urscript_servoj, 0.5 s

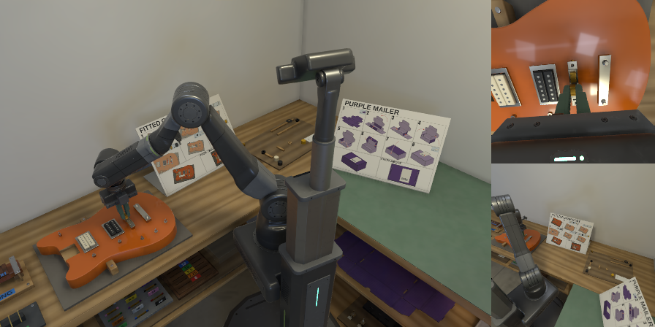R joints -70 40 79 0 61 54, 302 478 953, 0 0 -100, 27 -96 0, 9. Torso joints 453. Base. Camera -783 451 1869, 75 -31 -59, -40 -91 -4
servoj([-1.2217, 0.6990, 1.3738, 0.0041, 1.0674, 0.9501])
rq_move(235)
set_torso([0.453])
set_base([0.000, 0.000, 0.0000])

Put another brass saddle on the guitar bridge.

servoj([-1.2186, 0.7000, 1.3786, 0.0038, 1.0622, 0.9473])
rq_move(255)
